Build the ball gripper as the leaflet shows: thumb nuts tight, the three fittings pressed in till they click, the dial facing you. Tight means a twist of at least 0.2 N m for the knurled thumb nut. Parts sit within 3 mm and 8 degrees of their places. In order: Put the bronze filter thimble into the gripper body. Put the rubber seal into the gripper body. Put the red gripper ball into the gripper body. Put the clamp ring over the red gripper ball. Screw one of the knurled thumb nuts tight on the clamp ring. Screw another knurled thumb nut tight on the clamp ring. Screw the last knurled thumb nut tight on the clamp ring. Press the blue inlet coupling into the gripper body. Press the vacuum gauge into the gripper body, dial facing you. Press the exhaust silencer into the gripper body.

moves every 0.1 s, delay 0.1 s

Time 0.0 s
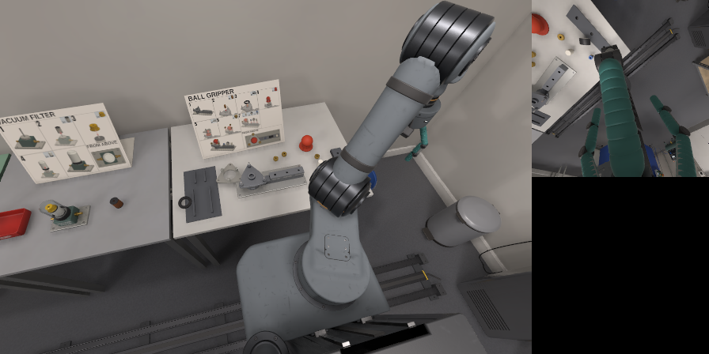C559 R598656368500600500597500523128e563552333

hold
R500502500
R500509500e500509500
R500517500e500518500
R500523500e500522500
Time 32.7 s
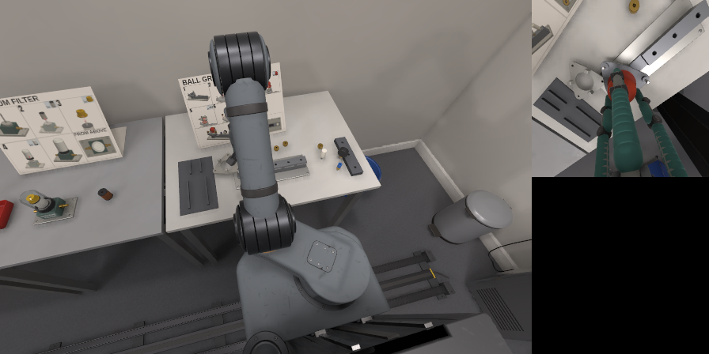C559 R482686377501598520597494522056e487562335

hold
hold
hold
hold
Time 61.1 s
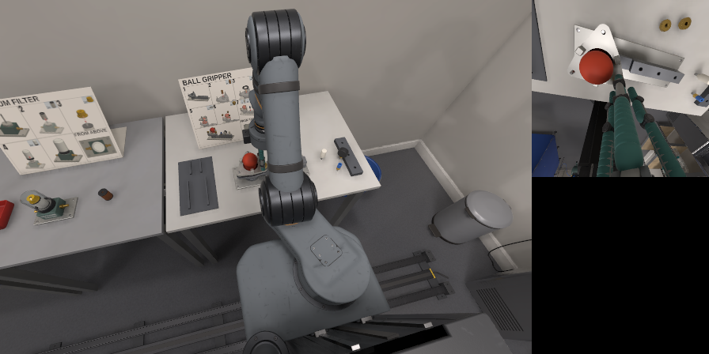C559 R496684372500600500514500599030e502558345

R499500500500445500500
R499501500500445500500
R498504501500445500500
R498506501500446500500
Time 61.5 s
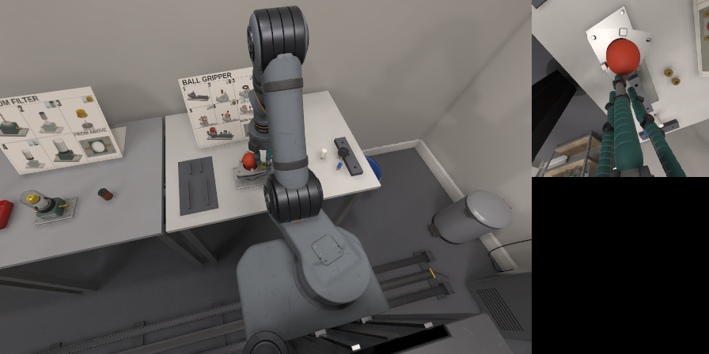C559 R496684372500600500436500577030e503558347

R499507500500446500500
R500505500500452500500
R500503500500467500500
R500501500500482500484
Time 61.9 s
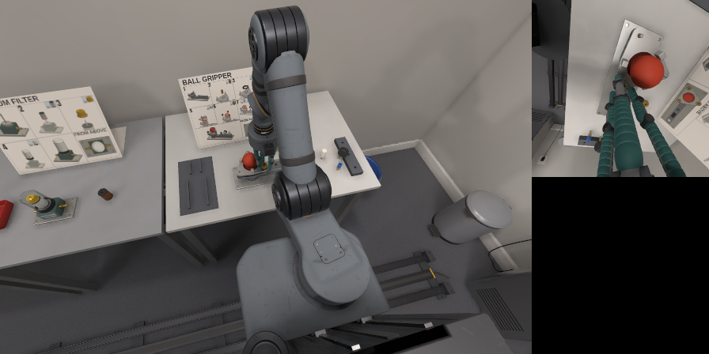C559 R496687372500600500400500509030e503559349

R500500500500493500500
hold
hold
hold
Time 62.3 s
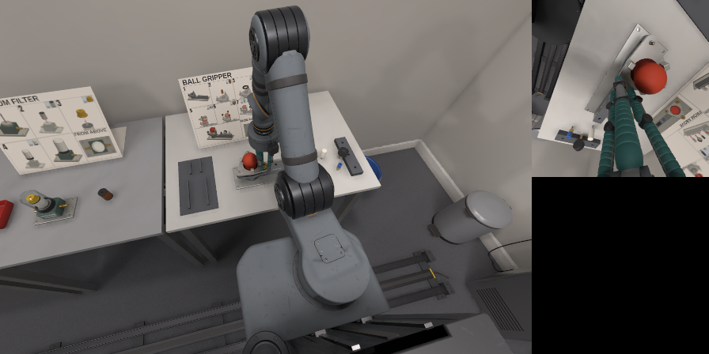C559 R496687372500600500400500502024e503559350

hold
hold
hold
R500500500500509500500
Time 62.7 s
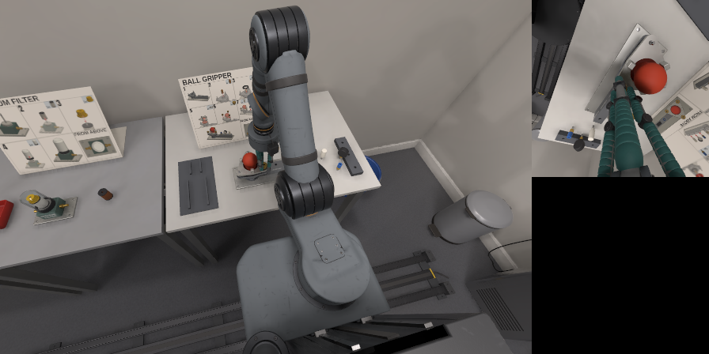C559 R496687372500600500400500503023e504559350

R500500500500530500500
R500500500500548500500
R500500500500555500500
R500500500500556501500
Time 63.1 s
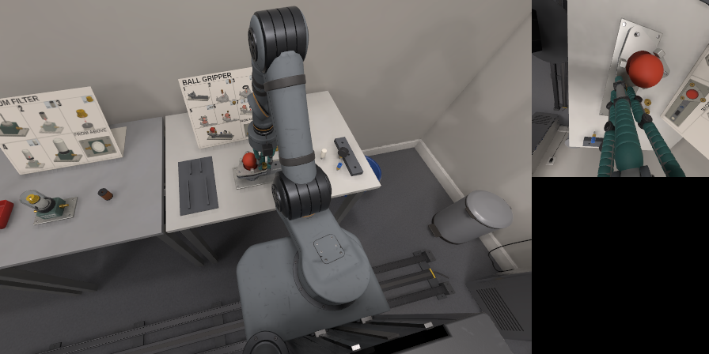C559 R496687372500600500414500551023e502559349

R500500500500556501500
R500500500500556500500
R500500500500556500500
R500500500500556500500
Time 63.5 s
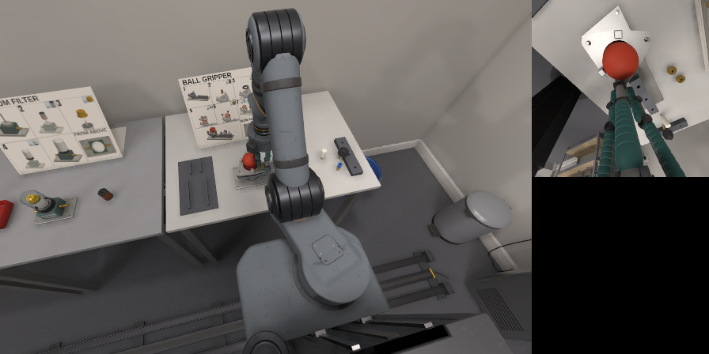C559 R496687372500600500482500598023e501560348

R500500500500556500500
R500500500500556501500
R500500500500556501500e496502493
R500500500500556500500
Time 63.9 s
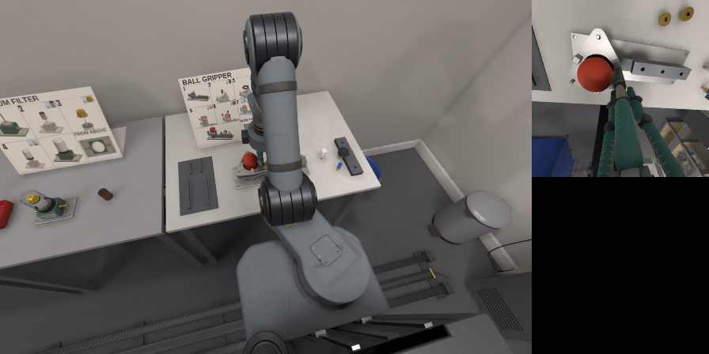C559 R495687372500600500563500578023e500561346

R500500500500556500500
R500500500500556500500
R500500500500556500500
R500500500500556500500
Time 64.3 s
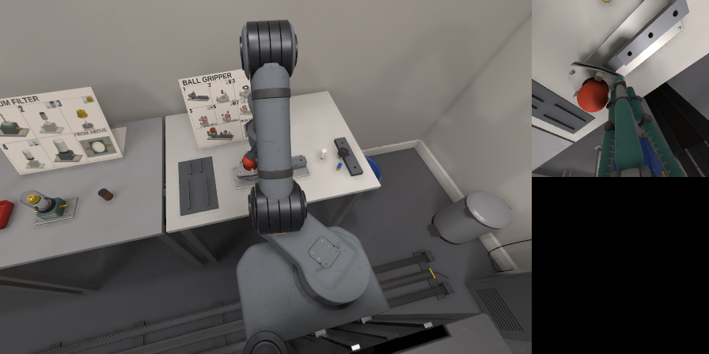C559 R495687372500600500600500504023e498562344

R500500500500555500500
R500500500500556500500
R500500500501556500500
R500500500501556500500
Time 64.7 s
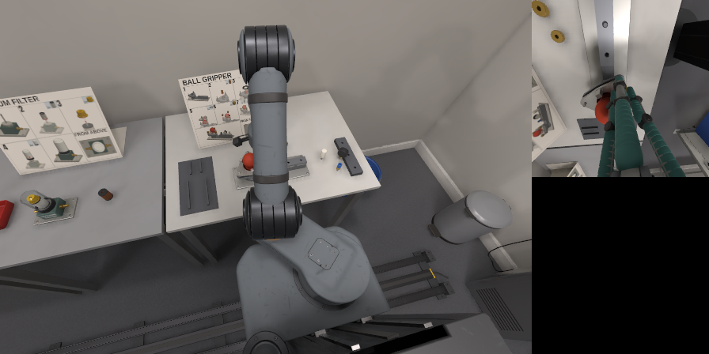C559 R495687372500600500569500428023e497563342

R500500500500556500500
R500500500500556500500
R500500500500556500500
R500500500500547500500
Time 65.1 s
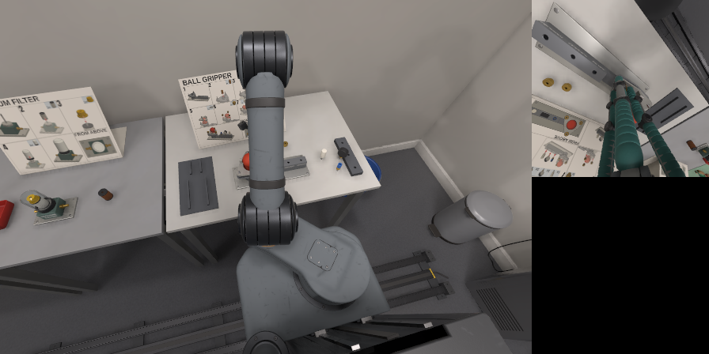C559 R495687372500600500491500400023e497564340

R500500500500525500500
hold
R500500500500501500500
hold
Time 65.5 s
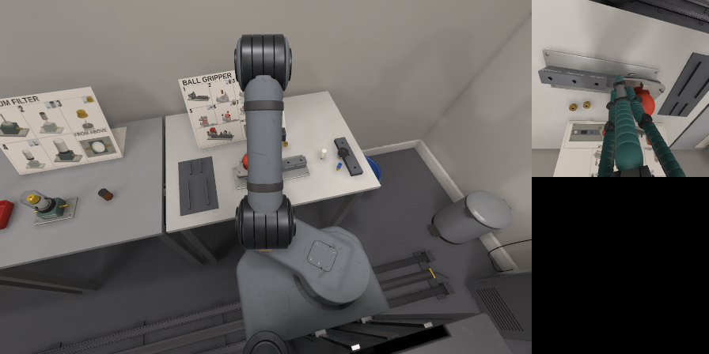C559 R495687372500600500459500409023e496565340

hold
R500500500500500500510
R500500500500500500507
hold
hold
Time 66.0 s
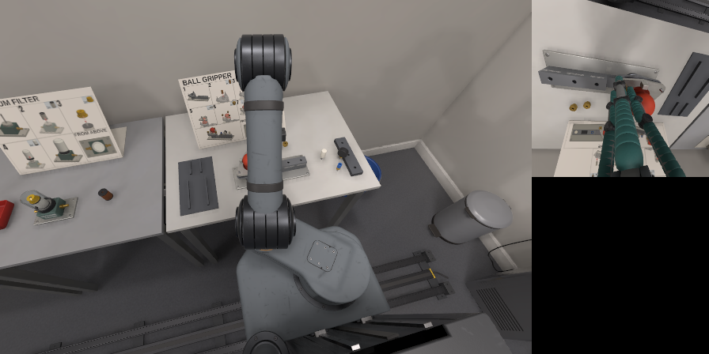C559 R495687372500600500459500409030e496565340

R500499500500491500500
R500496500500470500500
R501494500500453500500
R502493500500446500500
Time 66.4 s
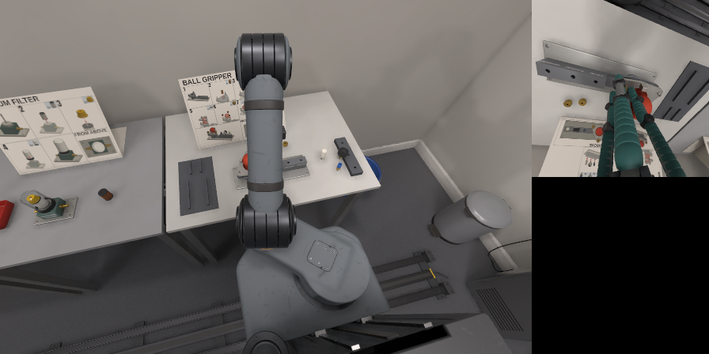C559 R495686372500600500488500401030e497563340

R502494500500445500500
R502497499500445500500
R502500499500445500500
R501501499499446500500
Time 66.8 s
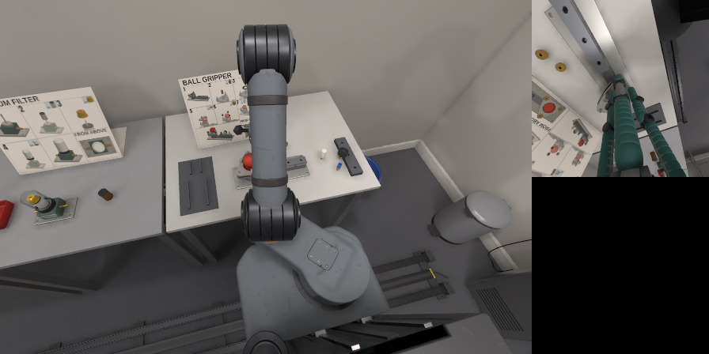C559 R496684372500600501573500432030e498560341

R500500500499446500500
R500500501500445500500
R500500500500445500500
R500500499500446500500
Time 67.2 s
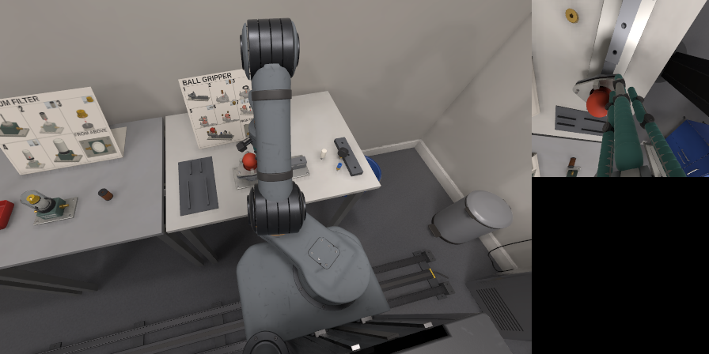C559 R496684372500600500600500498030e500559343

R500500500500446500500e502499502
R500500500499445500500
R500500500500445500500
R500500500500446500500
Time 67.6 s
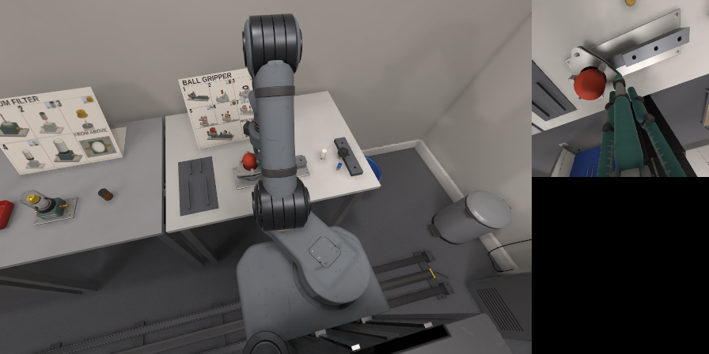C559 R497684372500600500561500579030e501559344

R500500500500446500500
R500500500500446500500
R500500500500445500500
R499500501500445500500
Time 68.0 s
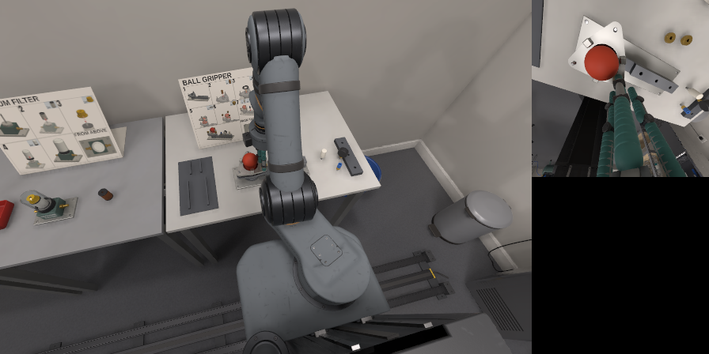C559 R496684372500600500494500600030e502558346

R498501501500446499500
R498504500500446499500
R498506500500445500500
R499507500500445500500
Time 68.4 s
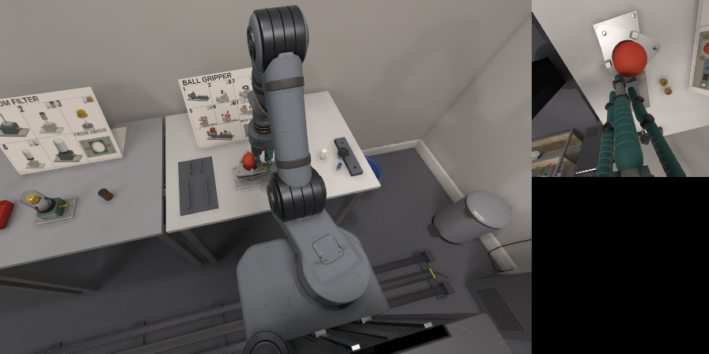C559 R496685372500600500422500562030e503558348

R500506500500452500500
R500503500500467500500
R500500500500482500484
R500500500500493500500
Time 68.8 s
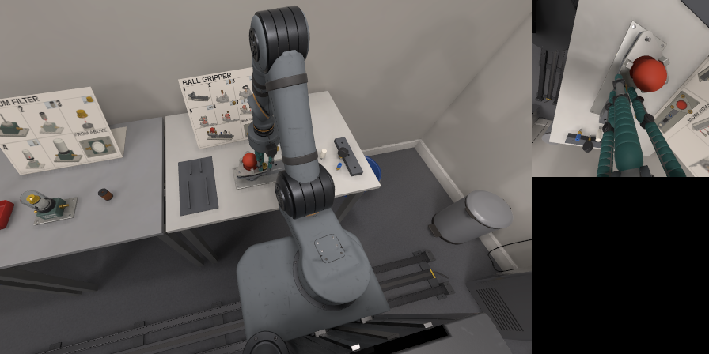C559 R496687372500600500400500506030e504559350

R500500500
hold
hold
hold
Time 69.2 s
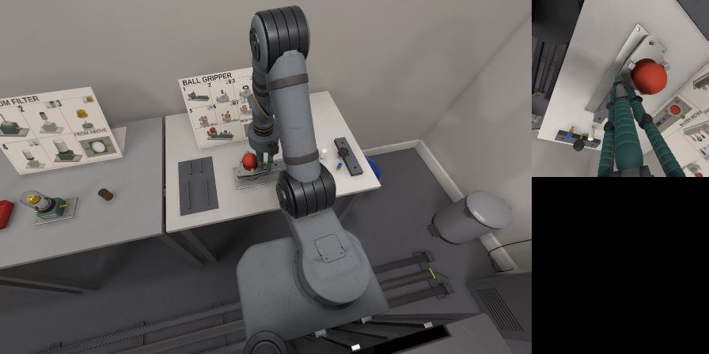C559 R496687372500600501400500502024e504559350

R500500500500509500500
R500500500500530500500
R500500500500548501500
R500500500500555501500e495501496
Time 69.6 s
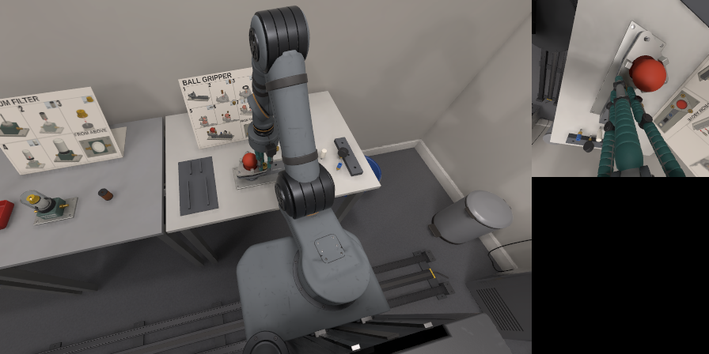C559 R496687372500600500405500532024e503559350

R500500500500556501500
R500500500500556500500
R500500500500556501500
R500500500500556501500
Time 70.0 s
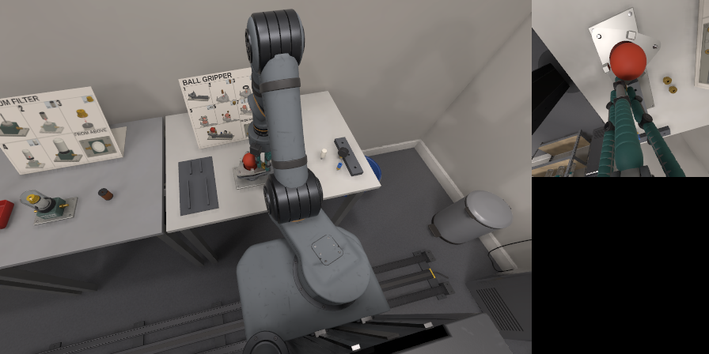C559 R496687372500600500462500592024e501560348

R500500500500556501500
R500500500500556501500
R500500500500556501500
R500500500500556501500
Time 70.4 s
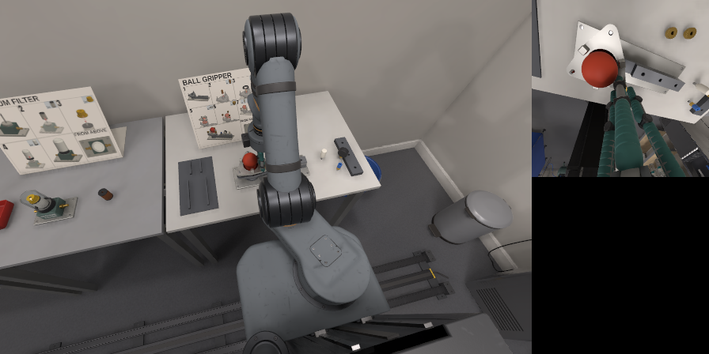C559 R496687372500600500544500590024e500561346

R500500500500556501500
R500500500500556501500
R500500500500556501500
R500500500500556501500
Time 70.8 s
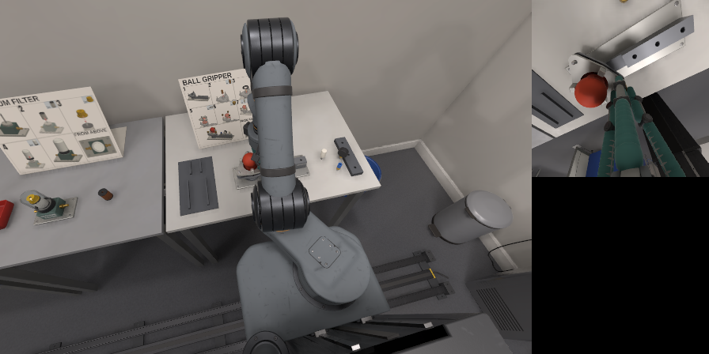C559 R495687372500600500597500525024e499561345

R500500500500556500500
R500500500500556500500
R500500500500555500500
R500500500500555500500
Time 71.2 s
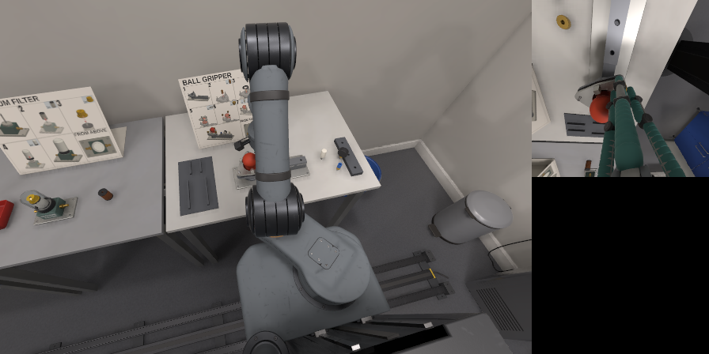C559 R495687372500600500583500444024e498562343

R500500500500556500500
R500500500500556500500
R500500500500556500500
R500500500500556500500
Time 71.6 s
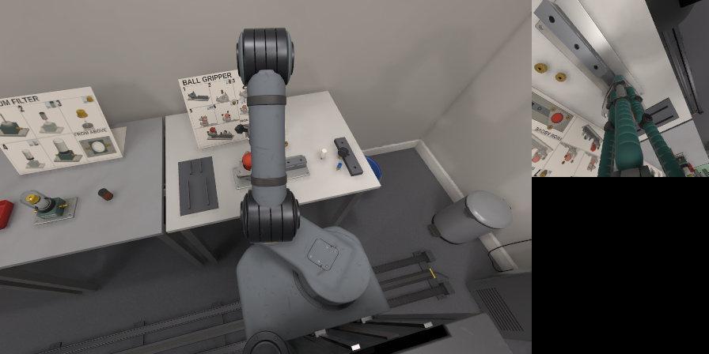C559 R495687372500600500502500400024e497564341

R500500500501547500500
R500500500501526500500
hold
hold
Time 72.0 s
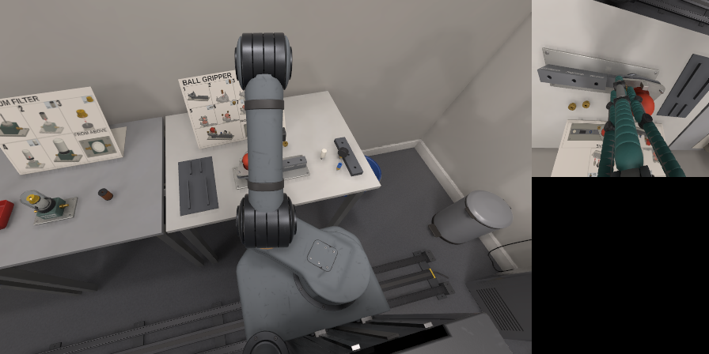C559 R495687372500600500459500409024e497564340

R500500500500499500510
R500500500500499500506
hold
hold
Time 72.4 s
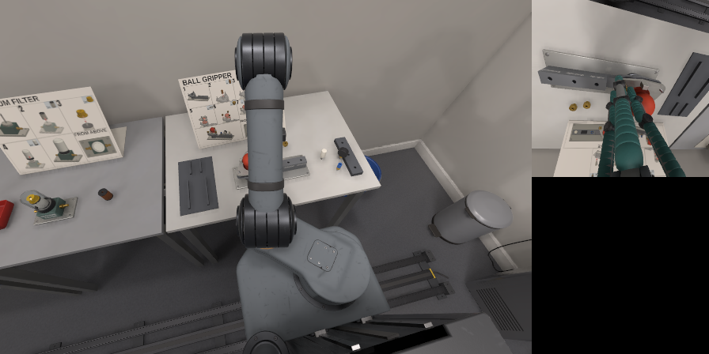C559 R495687372500600500460500409030e497564340

R500500500500499500500
R500498500500482500500
R500495500500460500500
R501493500500448500500e502494498
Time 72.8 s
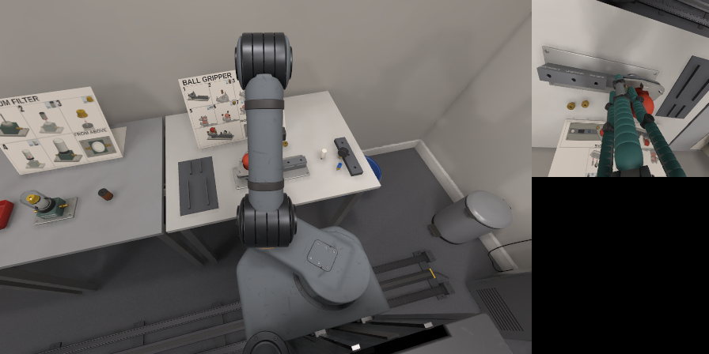C559 R495686372500600500478500402030e497563340

R502493500500445500500e502495497
R502496499500445500500
R502499499500445500500
R502500500500445500500
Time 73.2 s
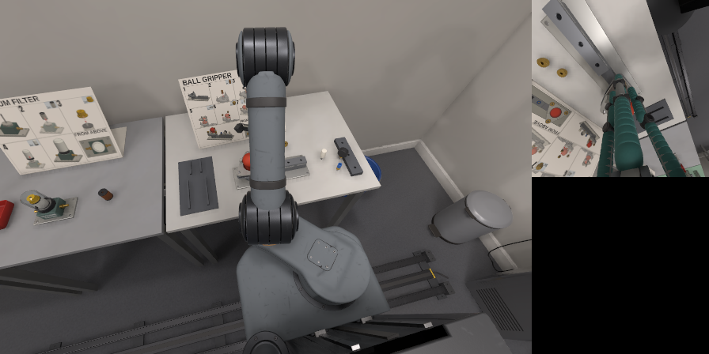C559 R496684372500600500557500418030e498561340

R501500500500446500500
R500500500500445500500
R500500500499445499500
R500500500500446499500
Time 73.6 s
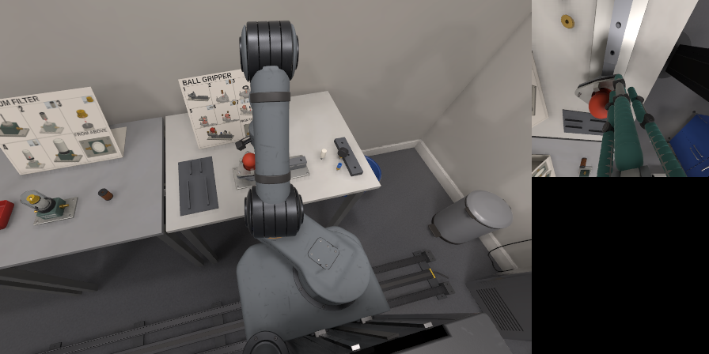C559 R496684372500600500600500498030e499560342

R500500500500446500500
R500500500500445500500
R500500500499445500500
R500500500499446500500
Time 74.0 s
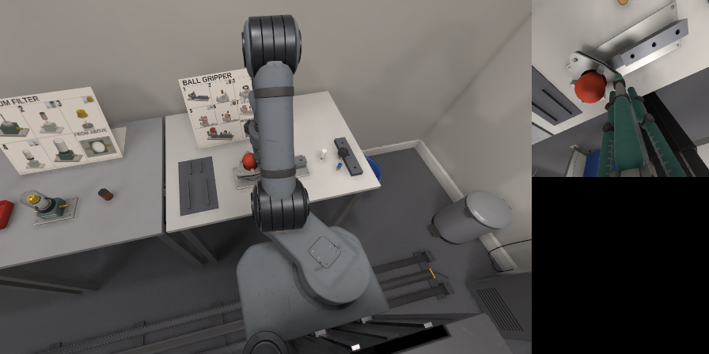C559 R496684372500600501576500565030e500559344

R500500500500446500500
R500500500500445500500
R500500500500445500500
R500500500500446500500
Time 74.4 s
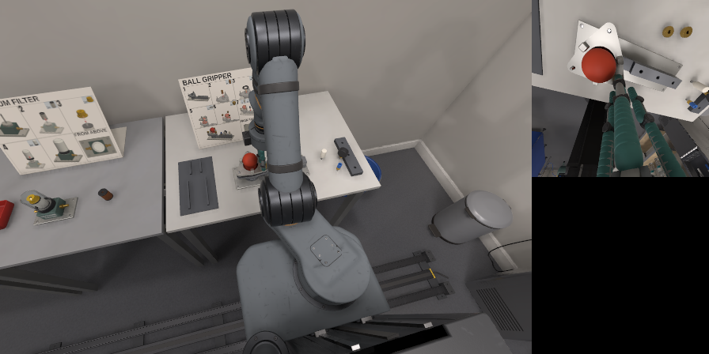C559 R496684372500600500503500600030e502558346

R499500500500446500500
R498502501500445500500
R498505501500446500500
R498507500500446500500
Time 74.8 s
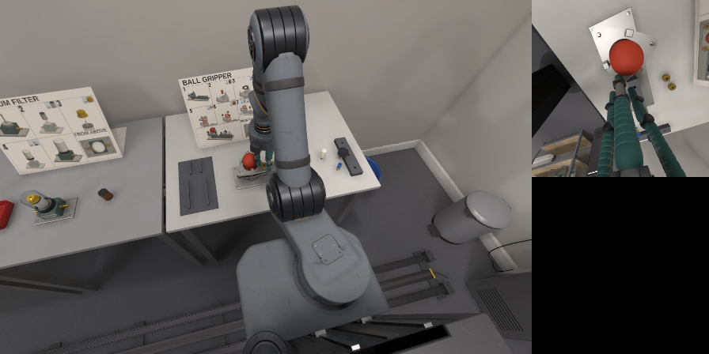C559 R496685372500600500429500570030e503558348

R499507500500446500500
R500505500500459500500
R500502500500475500484
R500500500500488500500
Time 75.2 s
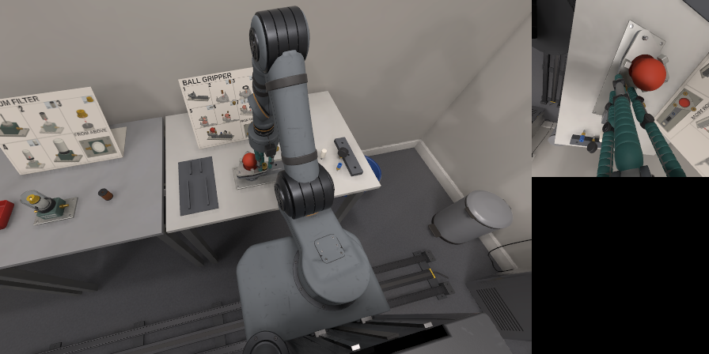C559 R496688372500600500400500509030e503560350

hold
hold
hold
hold
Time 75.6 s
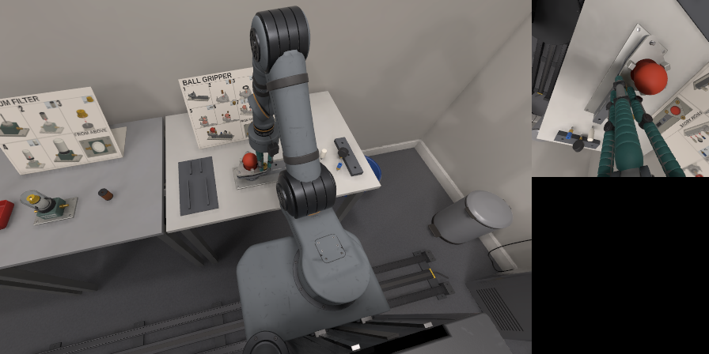C559 R496688372500600500400500502024e504560350

R500499500500502500500
R500499500500519500500
R500499500500541500500
R500499500500553500500e494501496
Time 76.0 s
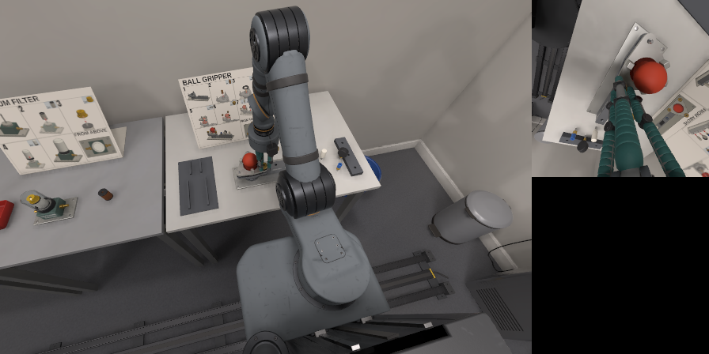C559 R496688372500600500403500523023e503560350

R500499500500556500500
R500499500500556500500
R500499500500555500500
R500500500500556501500
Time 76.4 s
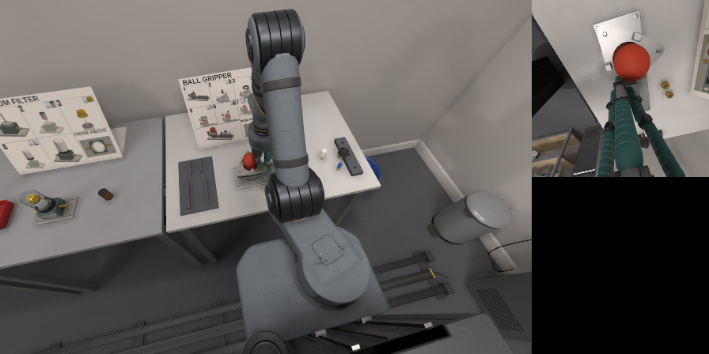C559 R496687372500600500452500588023e501560348

R500500500500556501500
R500500500500556500500
R500500500500556500500
R500500500500556500500
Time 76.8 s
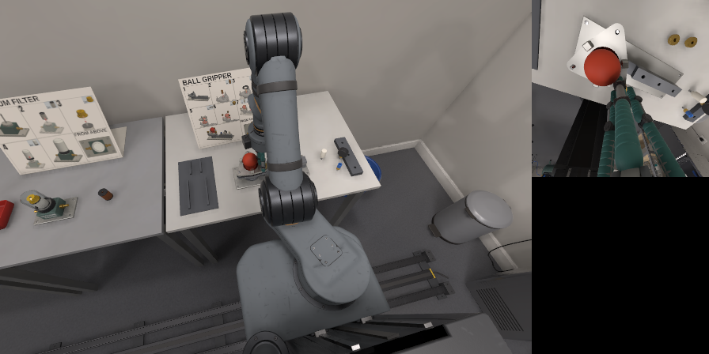C559 R496687372500600500535500594023e500561347

R500500500500556500500
R500500500500556501500
R500500500500556501500
R500500500500556500500
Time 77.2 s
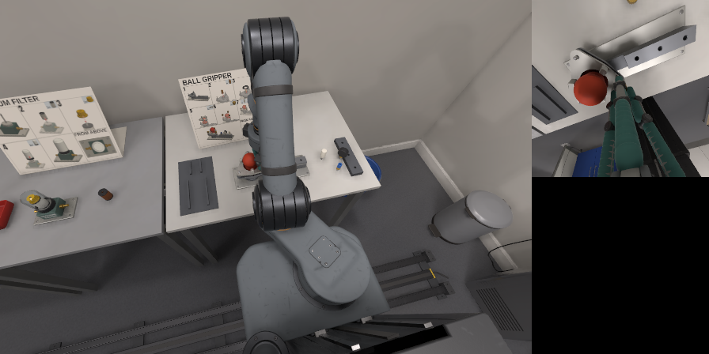C559 R496687372500600500594500535023e499562346

R500500500500556500500
R500500500500556500500
R500500500500555500500e496504491
R500500500500556500500
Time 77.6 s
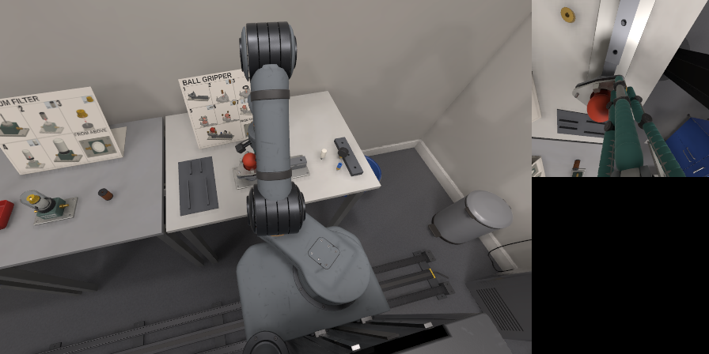C559 R495688372500600500588500453023e498563343

R500500500501556500500
R500500500501556500500
R500500500500556500500
R500500500500556500500
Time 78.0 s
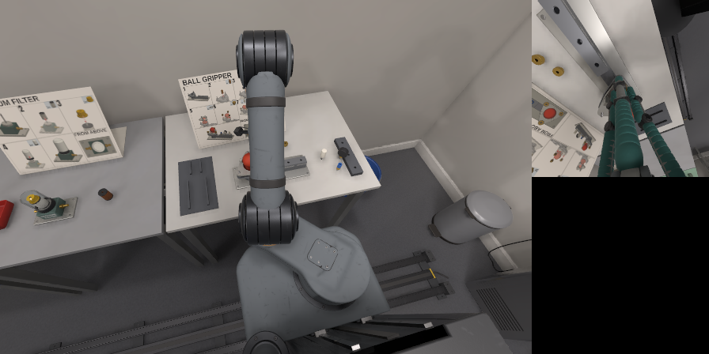C559 R495687372500600500523500403023e497564341

R500500500500554500500
R500500500500536500500
R500500500500515500500
hold
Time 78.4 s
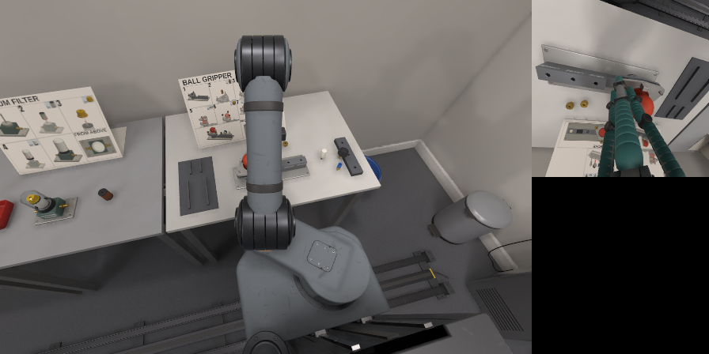C559 R495687372500600500460500408023e497565340

hold
R500500500500500500510
R500500500500500500507
hold
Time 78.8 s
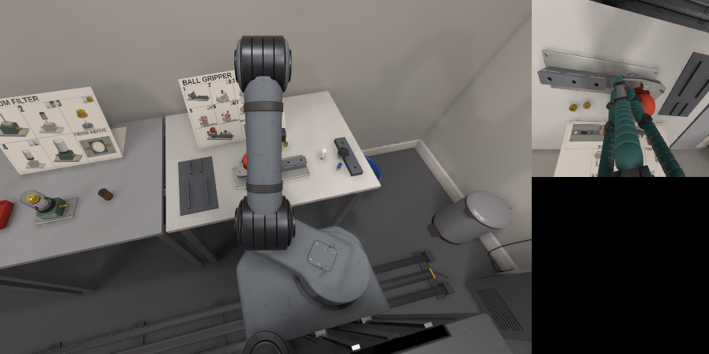C559 R495687372500600500459500409025e496565340

hold
R500500500500498500500
R500497500500481500500
R500494500500459500500
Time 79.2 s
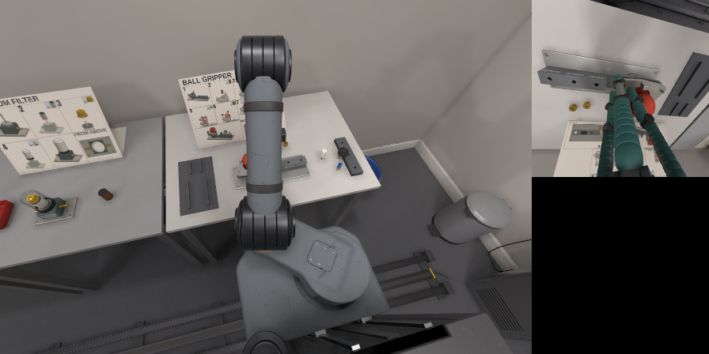C559 R495687372500600500464500407030e497564340

R501493500500448500500
R502494500500446500500
R502496499500445500500
R502498499500445500500
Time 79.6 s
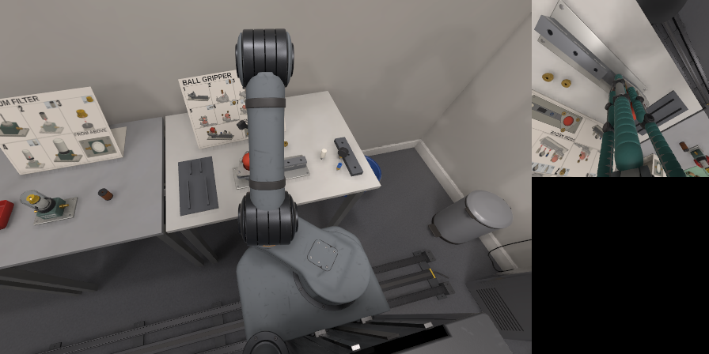C559 R496684372500600500548500412030e498561340

R502500500500445500500
R501500500500446500500
R500500500500446500500
R500500500500446500500
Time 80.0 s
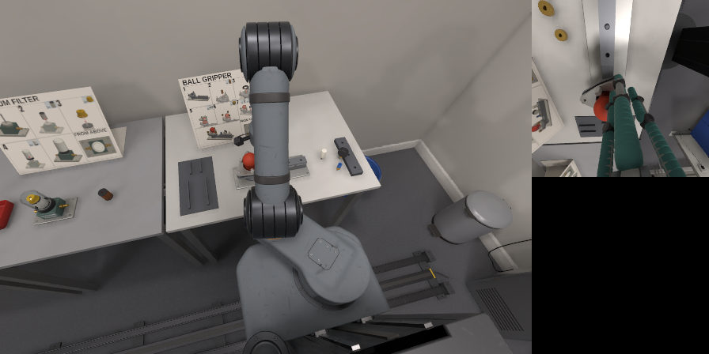C559 R496684372500600501594500467030e499560342

R500500500500445500500
R500500500500445500500
R500500500499445499500
R500500500500446499500
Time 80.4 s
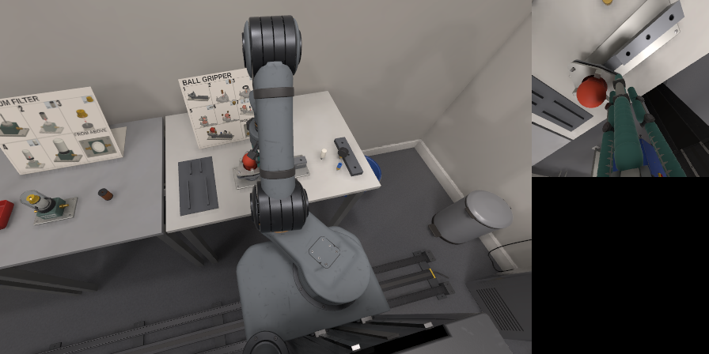C559 R496684372500600501588500548030e500559344

R500500500500446500500
R500500500500446500500
R500500500500446500500
R500500500499445500500
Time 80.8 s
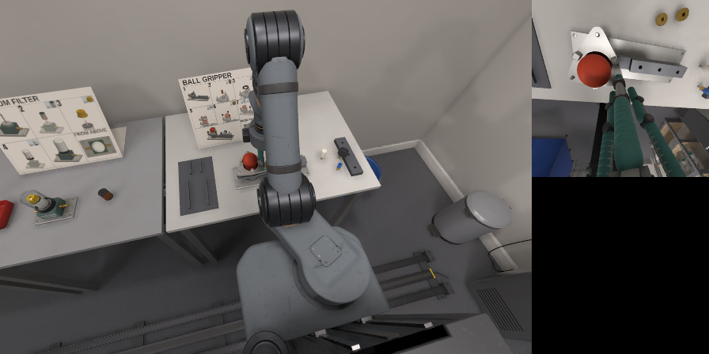C559 R496684372500600501525499597030e501558345

R500500500499445500500
R499501501500445500500
R498503501500446500500
R497505500500446500500
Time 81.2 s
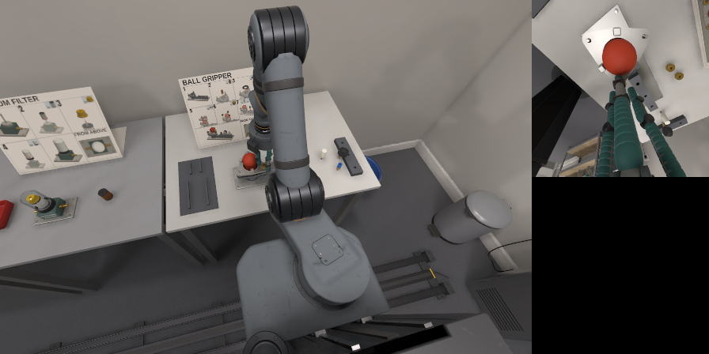C559 R496685372500600500436500577030e503558348

R498506500500446500500
R500506500500446500500
R500505500500459500500
R500502500500475500484
